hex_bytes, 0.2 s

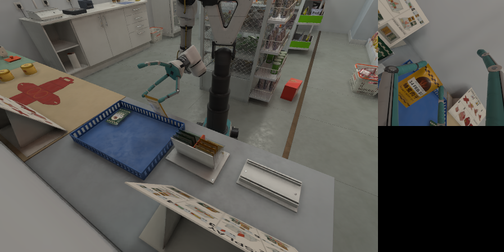R -161 360 591, -55 16 -82, -78 -44 44, 126, tips 0 -50 200, 95 55 195, -42 25 200. Base. Camera 617, -2 68 74, 100 3 0

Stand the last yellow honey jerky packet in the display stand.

9425B37527FB84A7E75DA800800800800800800800800800800800800
